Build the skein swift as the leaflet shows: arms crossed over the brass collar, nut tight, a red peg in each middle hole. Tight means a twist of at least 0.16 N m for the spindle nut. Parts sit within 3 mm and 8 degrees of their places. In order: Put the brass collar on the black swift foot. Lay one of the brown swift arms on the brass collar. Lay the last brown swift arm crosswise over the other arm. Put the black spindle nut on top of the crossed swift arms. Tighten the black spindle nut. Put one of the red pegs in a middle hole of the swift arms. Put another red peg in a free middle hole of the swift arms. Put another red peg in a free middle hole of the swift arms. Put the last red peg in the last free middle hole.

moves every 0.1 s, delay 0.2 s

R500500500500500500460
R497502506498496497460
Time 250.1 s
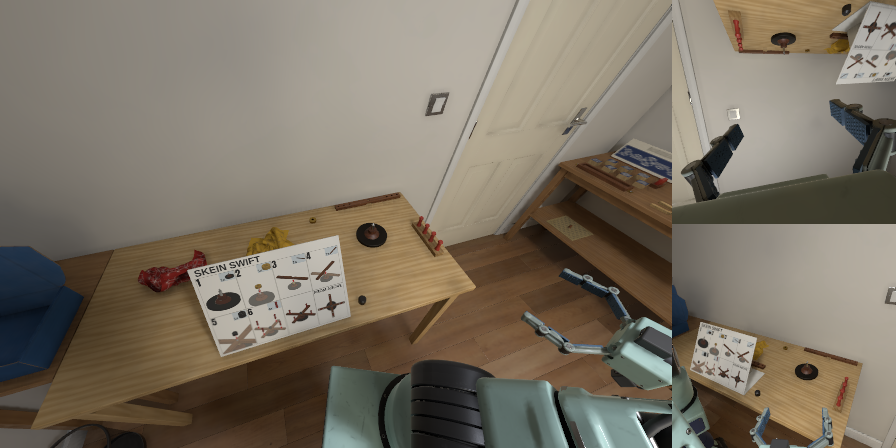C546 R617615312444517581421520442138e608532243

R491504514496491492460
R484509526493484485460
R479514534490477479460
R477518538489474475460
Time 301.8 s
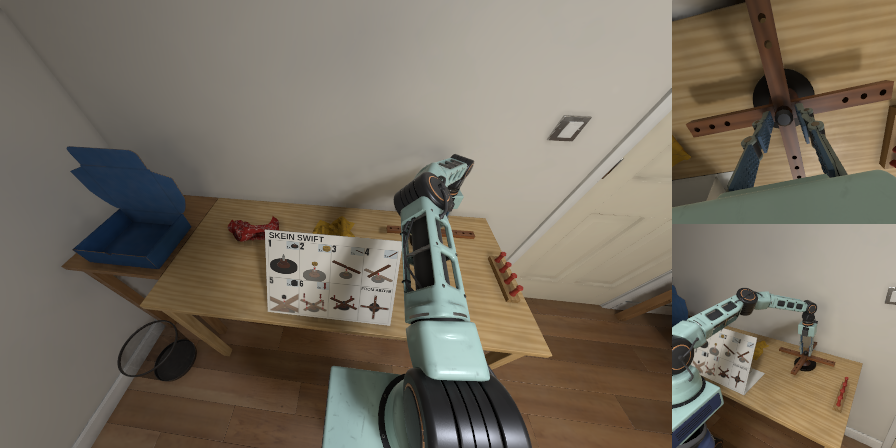C546 R601668412500600500600500506041e548578345

R500499500500448500500e504491498
R500500500500446501500
R500500500500447501500
R500500500500448501500
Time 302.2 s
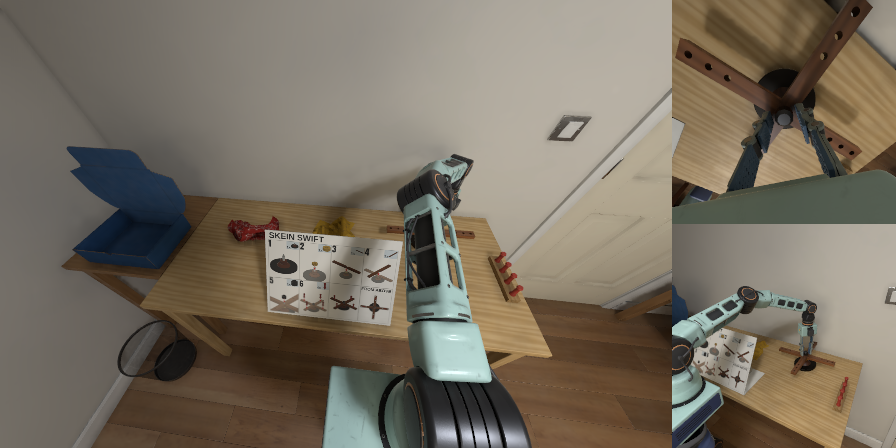C546 R600668412500600500566500575041e550576345

R500500500500447501500
R501500500500447501500
R499500500501448501500
R499500500501448501500
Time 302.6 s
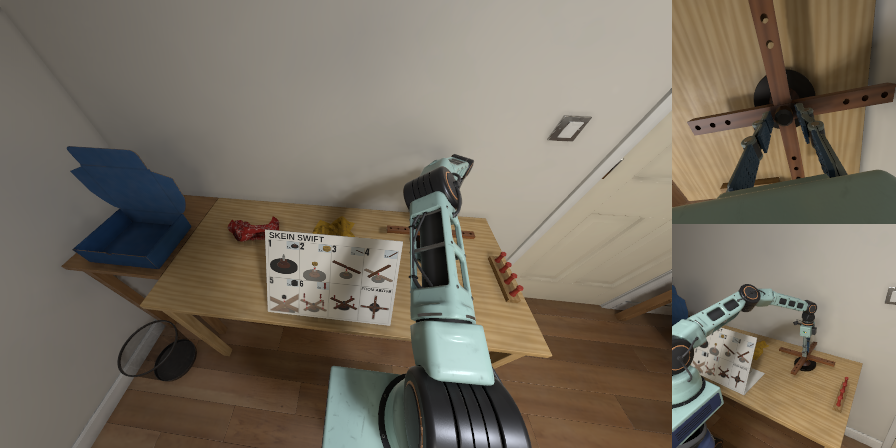C546 R601668412500600500492500600041e552574344

R500500500500447501500
R501500500500448501500
R500500500500447501500
R500499500500447501500
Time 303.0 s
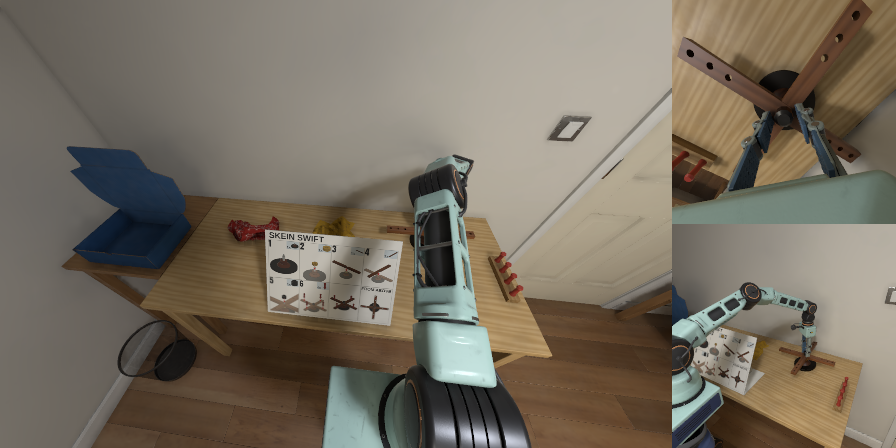C546 R600668412500600500423500564041e554572343

R500500500500447501500e501498498
R500500500500448501500e497501500
R499501500500448501500
R500500500501447501500e499499500
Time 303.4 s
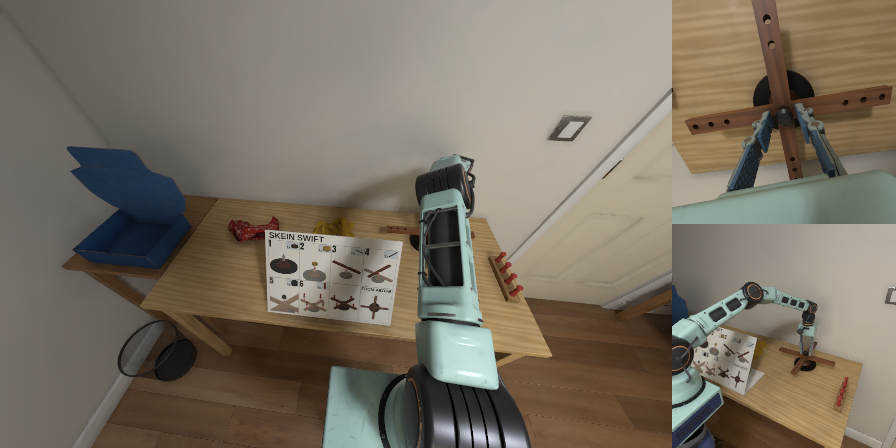C546 R601668412500600500401500490041e555571343

R501500500501447501500
R500500500500447500500e498501501
R501500500500447500500
R499500500500448501500e500500500
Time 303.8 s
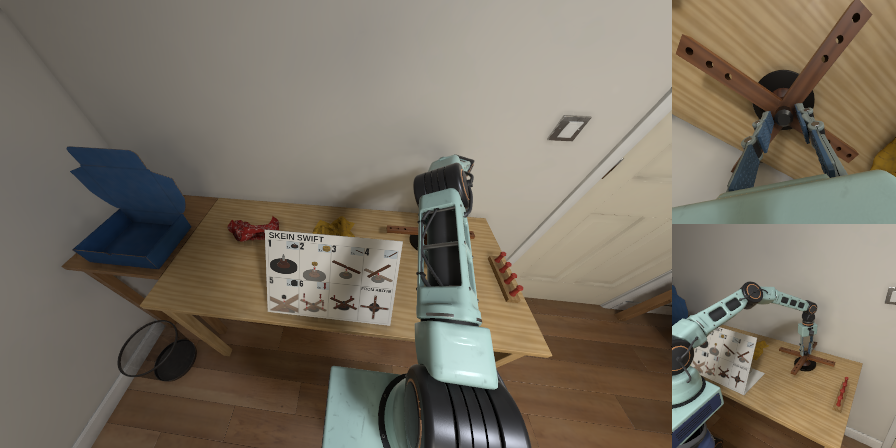C546 R600668412500600500437500422041e555570343

R500500500500448501500
R500500500500449501500
R501500500500464501500
R500500500500481500500
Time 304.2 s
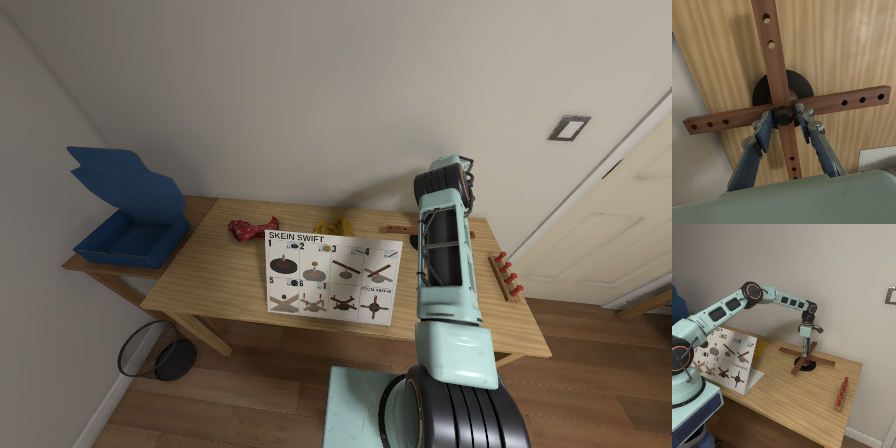C546 R600668412500600500511500401041e555570343

R499500500500492500500
hold
hold
R500500500500500500460
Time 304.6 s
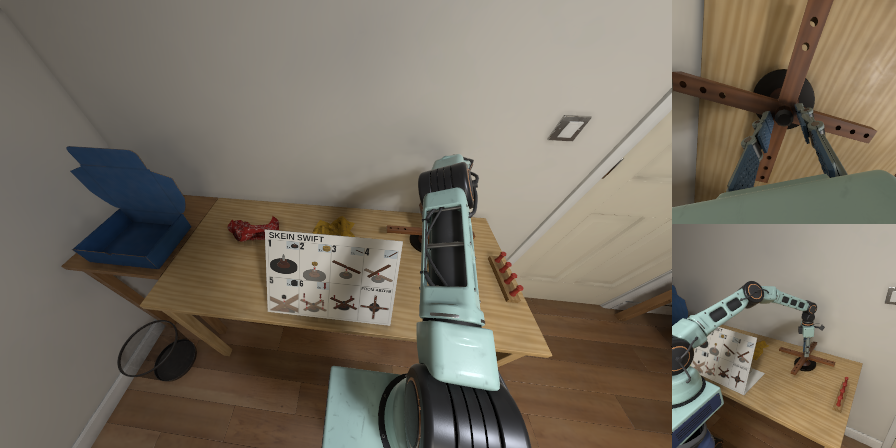C546 R600668412500600500546500411041e556569342

hold
hold
hold
hold
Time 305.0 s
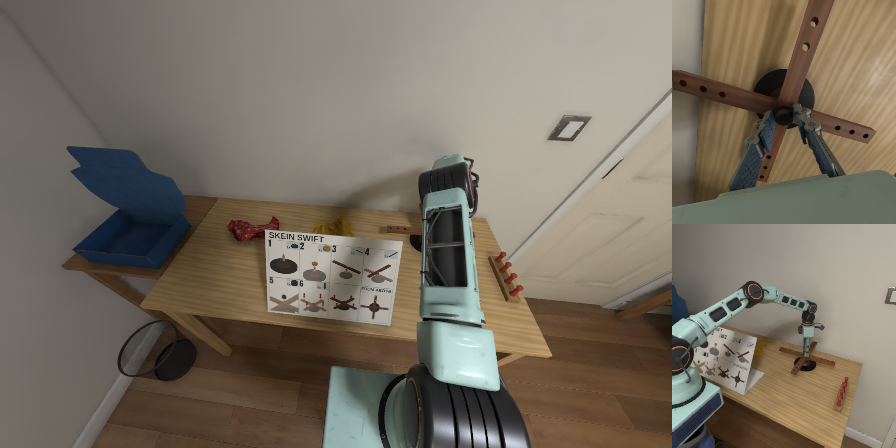C546 R600668412500600500547500411030e556569342

hold
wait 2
R500500500500522500500
R500500500500545499500
R500500500500552499500
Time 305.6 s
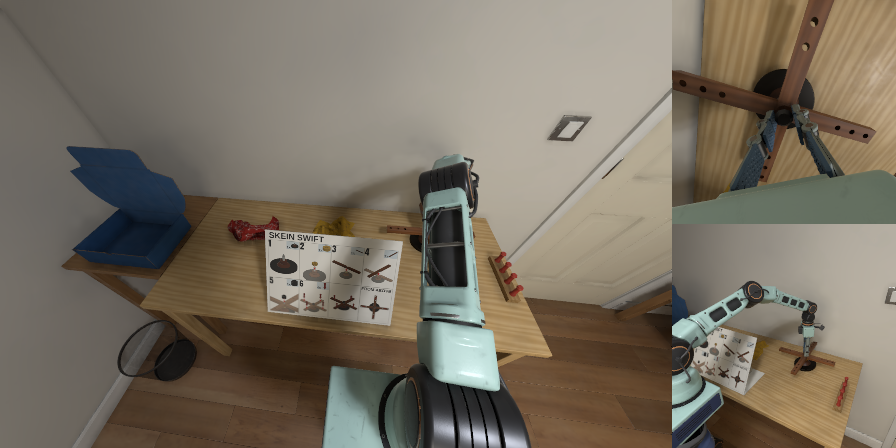C546 R600668412500600500546500411029e556569342

R500500500500553499500
R500500500499553499500
R500500500499553499500
R500500500500552499500
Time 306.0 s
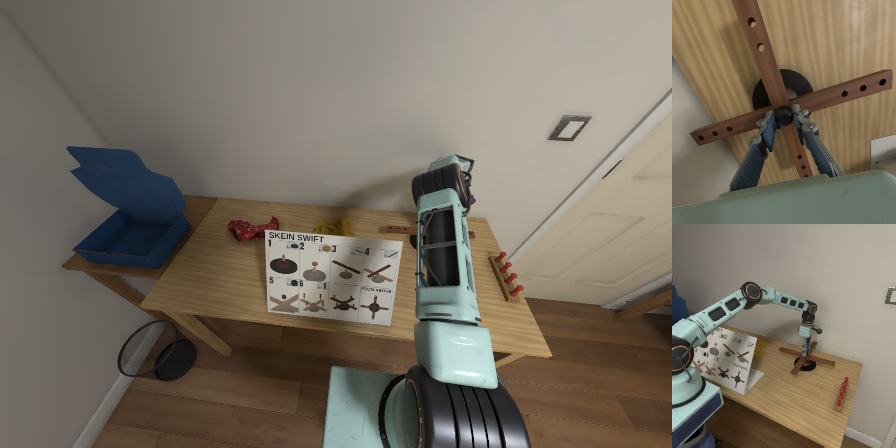C546 R600668412500600501476500403029e554571343

R500500500500552499500
R500500500499553499500
R500500500499552499500
R500500499500553499500
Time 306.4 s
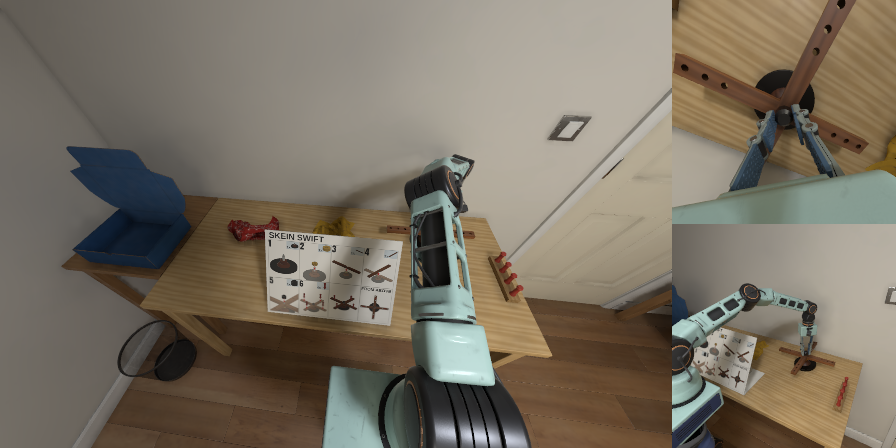C546 R600668412499600501414500449029e551574344

R500500499500553499500
R500500499499553498500
R500500500499553499500
R500500500499552499500
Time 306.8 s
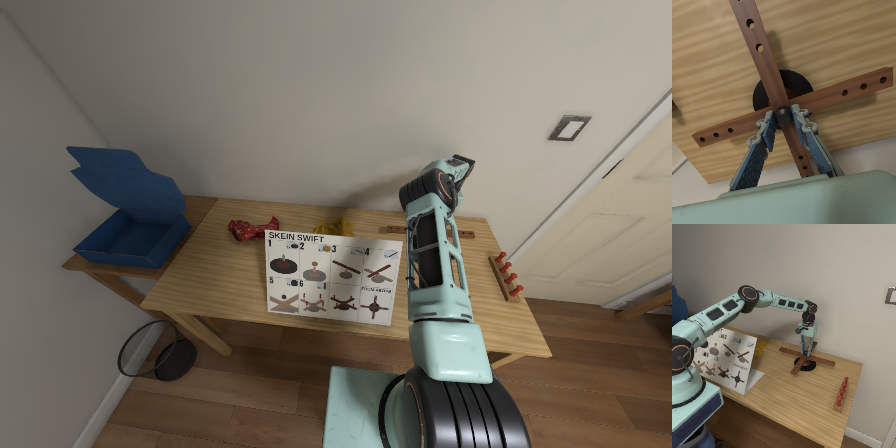C546 R601668412499600501403499526029e550576344

R500500500499552499500
R500500500499552499500
R500500500499552498500
R499500500499553498500
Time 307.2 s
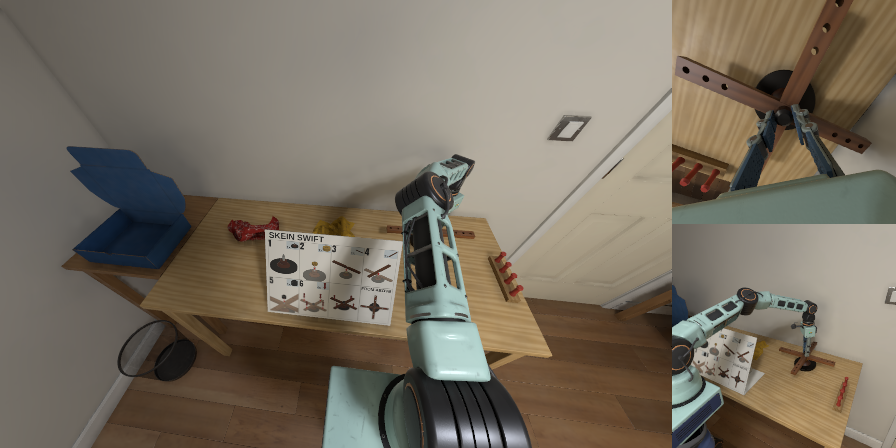C546 R601668412499600500451499587029e548578345

R500500500499554499500
R500500500500553499500
R500500500500553499500
R500500500499553500500
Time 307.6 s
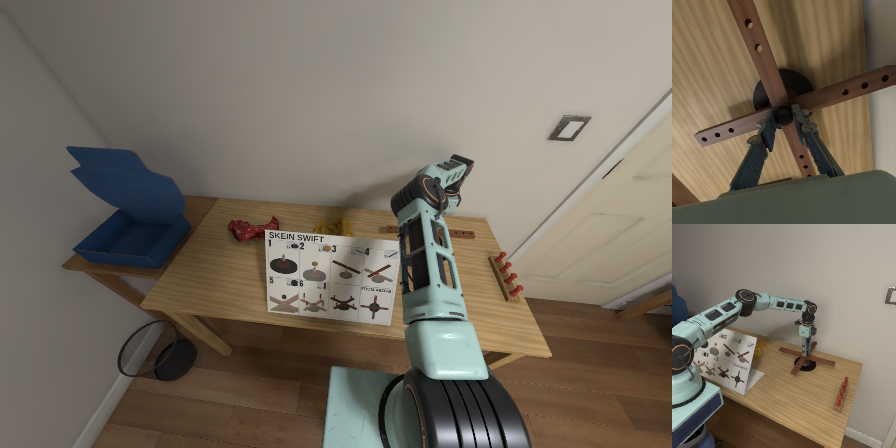C546 R601668412500600500527500596029e546580345

R500500500500553500500
R500500500500552499500
R500500500500553499500
R500500500500553499500
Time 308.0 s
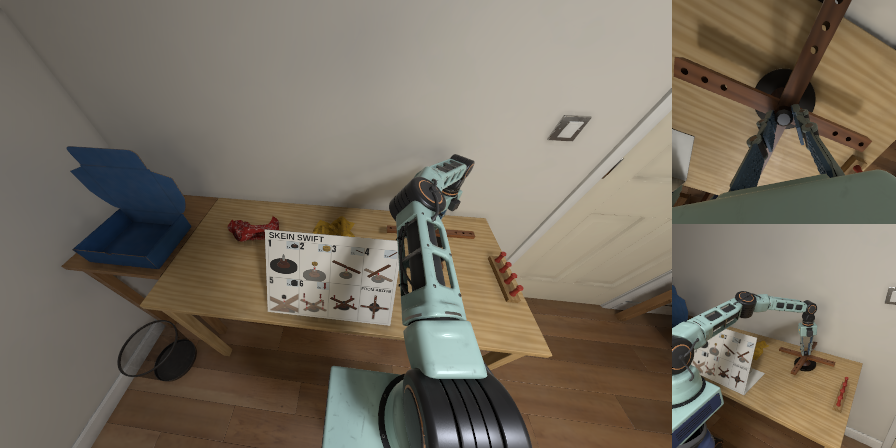C546 R600668412500600500588500548029e545582346

R500500500500550499500
R500500500499535499500
R500500500499519499514
R500500500500508499512
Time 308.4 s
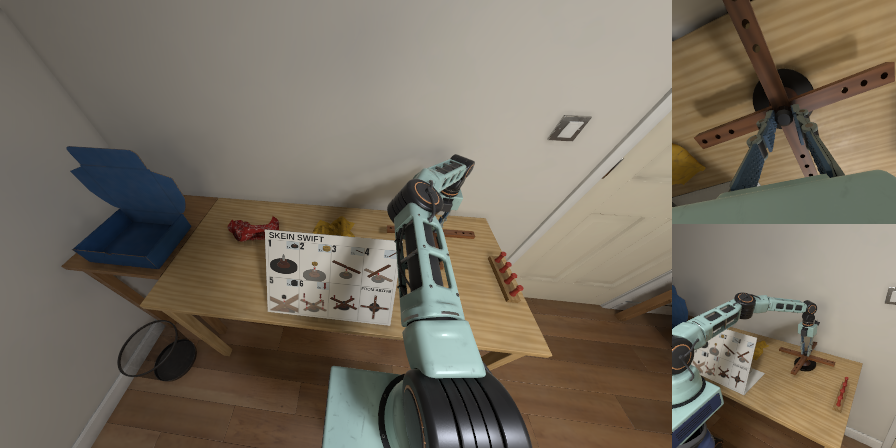C546 R600668412499600500596501471029e545584346

hold
hold
R500500500500496500500
R500500500500478501500
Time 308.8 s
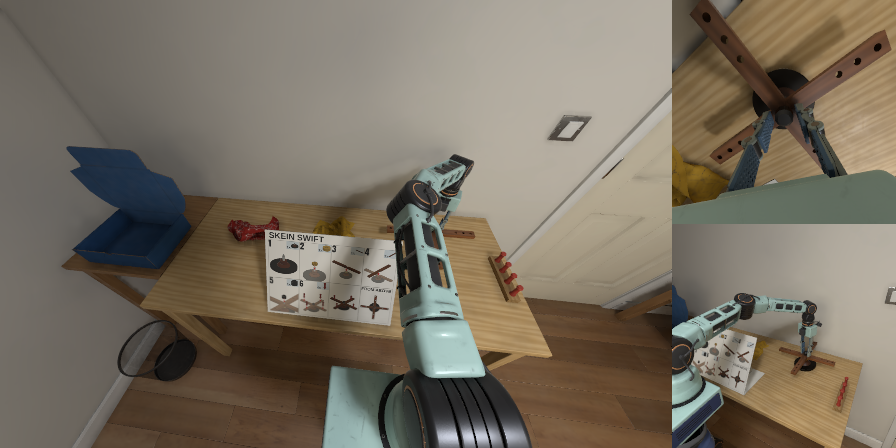C546 R600668412500600500589500455041e544584346

R500500500500458501500
R501500500500449501500
R500500500500448501500
R500500500500448500500
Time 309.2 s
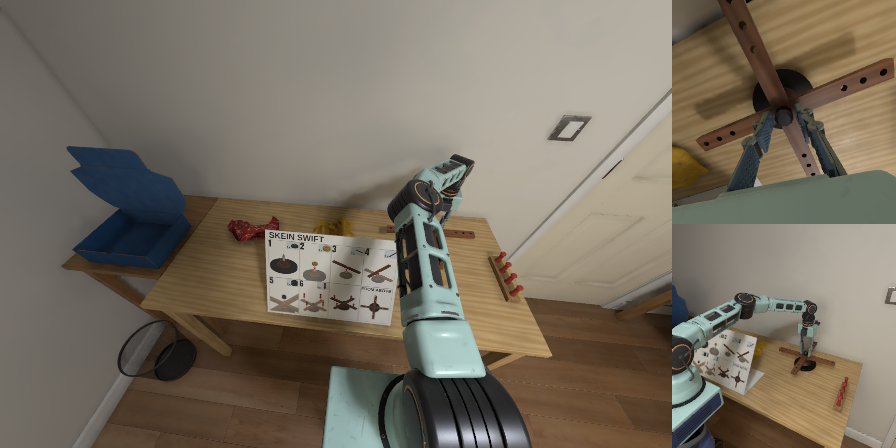C546 R600668412500600500599500486041e545584346

R500500500500447500500
R500499500500448501500
R500499500500448501500
R500500500500448501500
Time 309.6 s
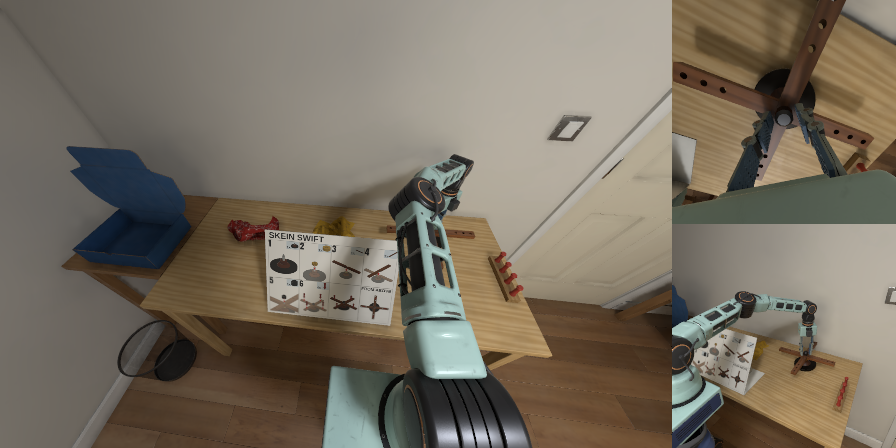C546 R601668412500600500579500561041e546582346

R499500500500447501500
R501500500500447501500
R500500500500447501500
R500500500500447501500
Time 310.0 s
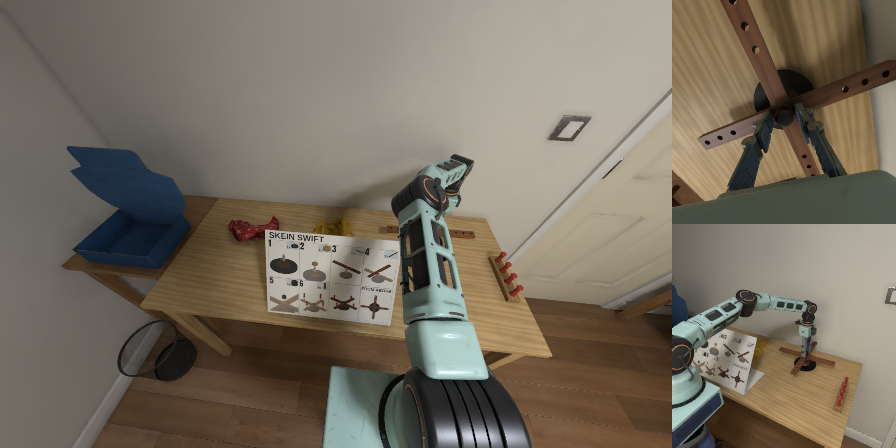C546 R600668412500600500513500599041e547580345

R499500500501447501500
R500500500501448501500
R500500500500448501500
R500500500500448501500
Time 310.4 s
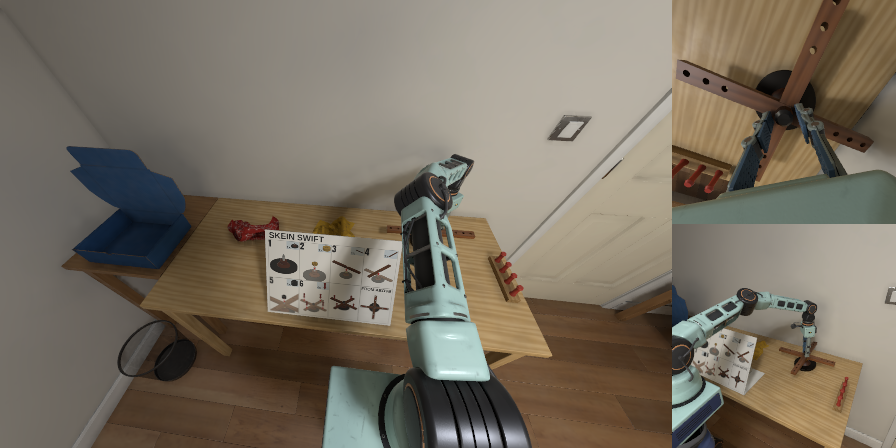C546 R600668412500600500437500578041e548578345

R501500500500448500500
R500500500500447500500
R500500500500447501500
R500500500500448501500
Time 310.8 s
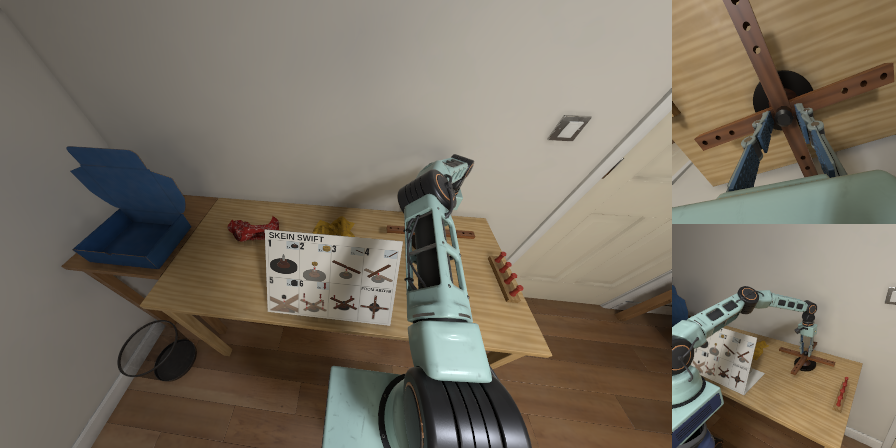C546 R601668412500600500401500511041e549576345

R500500500500447501500
R500500500500448501500
R500499500500448501500
R500499500500447501500
